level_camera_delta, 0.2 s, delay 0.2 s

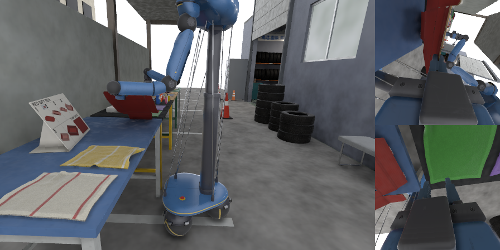R -376 238 1941, 0 100 1, -2 -1 100, 40. L -404 155 1315, -2 26 96, -1 -97 26, 2. Base. Camera 1232, 1 26 97, 100 -3 0

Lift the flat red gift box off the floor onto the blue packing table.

R500500500 L501537476480500499498 B500500500
